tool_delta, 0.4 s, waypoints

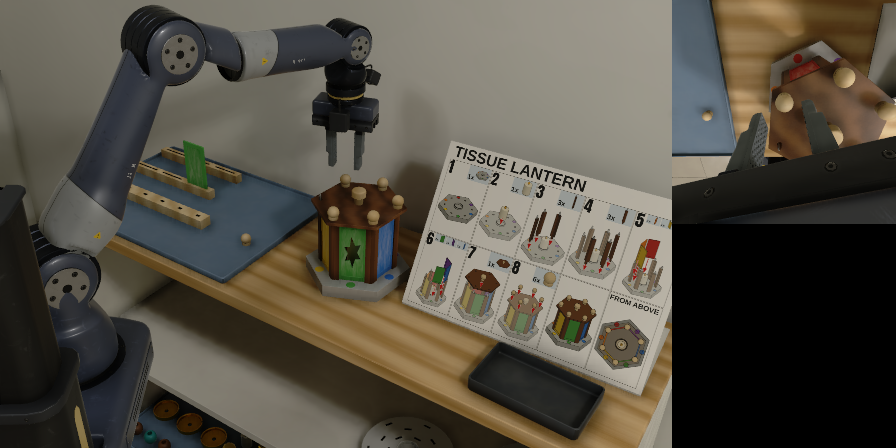R 20 637 1249, 0 100 0, 95 0 -31, 38. Base. Camera 842, 0 53 85, 100 -1 0

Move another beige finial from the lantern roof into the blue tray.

R496500538500500501500 B500500500
